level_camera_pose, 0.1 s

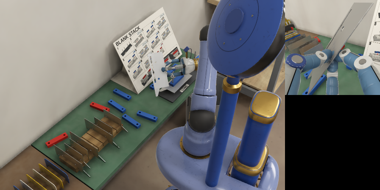R 91 1179 1383, -98 2 -19, -13 68 73, 0, tips 0 -8 145, 4 3 146, -5 3 146. Base. Camera 1379, -1 70 72, 100 1 0
R523795596402502481487568573000t500500500i500500500m500500500 B500500500

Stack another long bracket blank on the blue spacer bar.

R527796599400501492495576565037t500525482i468480468m532482469
